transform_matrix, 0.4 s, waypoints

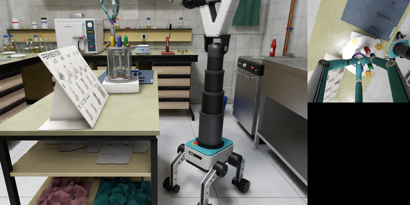R 550 -298 1214, -3 -3 -100, -69 72 0, 2, tips 0 -8 199, 7 4 199, -6 4 199. Base. Camera 1223 870 1157, -61 -74 -30, -77 64 0
matrix: -0.719 -0.694 -0.034 0.550 -0.693 0.720 -0.028 -0.298 0.044 0.003 -0.999 1.214; gripper: 0.002; thumb: 0.000 -0.008 0.199; index: 0.007 0.004 0.199; middle: -0.006 0.004 0.199
base: 0.000 0.000 0.000

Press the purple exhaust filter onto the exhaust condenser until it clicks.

matrix: -0.719 -0.694 -0.028 0.554 -0.694 0.720 -0.027 -0.297 0.039 -0.001 -0.999 1.214; gripper: 0.014; thumb: 0.000 0.008 0.193; index: -0.013 -0.008 0.189; middle: 0.014 -0.010 0.189
